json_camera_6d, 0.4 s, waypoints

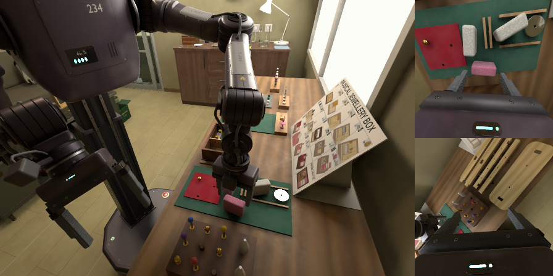R -167 148 355, 51 83 22, -83 54 -13, 110. L 77 167 561, 6 80 59, 87 25 -42, 74. Base. Camera 550, -5 -81 -59
{"right": {"position": [-0.167, 0.148, 0.355], "rotation": [0.227, 0.112, -0.967, -0.828, 0.545, -0.131], "gripper": 0.110}, "left": {"position": [0.077, 0.167, 0.561], "rotation": [0.486, -0.540, 0.687, 0.872, 0.247, -0.422], "gripper": 0.074}, "base": [0.000, 0.000, 0.000]}

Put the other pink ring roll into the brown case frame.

{"right": {"position": [-0.167, 0.148, 0.355], "rotation": [0.227, 0.111, -0.968, -0.828, 0.544, -0.132], "gripper": 0.110}, "left": {"position": [0.080, 0.178, 0.575], "rotation": [0.493, -0.538, 0.683, 0.868, 0.253, -0.427], "gripper": 0.074}, "base": [0.000, 0.000, 0.000]}
